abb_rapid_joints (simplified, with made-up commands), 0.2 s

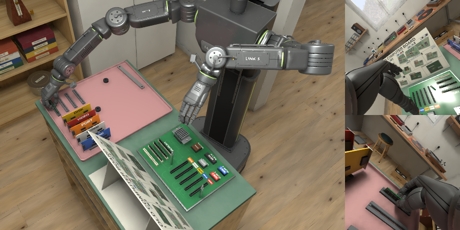R joints 81 48 -111 42 99 -31 13, 656 -500 27, 0 0 -100, 96 -26 0, 4, tips 12 32 105, 20 48 105, 5 49 105, -8 34 53, -18 33 48. L joints 137 36 -118 111 89 -67 73, 515 111 330, 0 0 -100, -100 0 0, 81, tips 13 10 103, 18 -89 104, 3 -90 105, -11 -90 102, -24 -88 86. Torso joints 756. Base. Camera 1150 473 1202, -52 -35 -78, -61 79 4
T_ROB_R: MoveAbsJ [81.3,47.9,-111.4,42.2,98.7,-30.8,13.1], v10, fine, tool0;
T_ROB_R: g_MoveTo 3.5;
T_ROB_R: Set_thumb [12.5,32.3,104.7];
T_ROB_R: Set_index [20.3,48.3,105.4];
T_ROB_R: Set_middle [5.5,48.5,105.0];
T_ROB_R: Set_ring [-8.4,33.7,53.4];
T_ROB_R: Set_little [-17.6,32.6,48.2];
T_ROB_L: MoveAbsJ [136.6,36.4,-117.9,111.2,89.4,-66.6,73.0], v10, fine, tool0;
T_ROB_L: g_MoveTo 80.6;
T_ROB_L: Set_thumb [12.6,10.3,103.3];
T_ROB_L: Set_index [17.7,-89.0,104.3];
T_ROB_L: Set_middle [3.4,-89.5,105.2];
T_ROB_L: Set_ring [-10.5,-90.1,102.1];
T_ROB_L: Set_little [-23.7,-87.9,85.7];
Set_torso [755.7];
Set_base [0.0,0.0,0.0];

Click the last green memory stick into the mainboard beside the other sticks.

T_ROB_R: MoveAbsJ [81.4,48.0,-111.5,42.3,98.7,-30.8,13.2], v10, fine, tool0;
T_ROB_R: g_MoveTo 0.0;
T_ROB_R: Set_thumb [13.4,37.6,103.0];
T_ROB_R: Set_index [19.3,44.1,104.4];
T_ROB_R: Set_middle [4.6,46.1,104.3];
T_ROB_R: Set_ring [-8.4,33.8,52.1];
T_ROB_R: Set_little [-17.0,32.9,46.7];
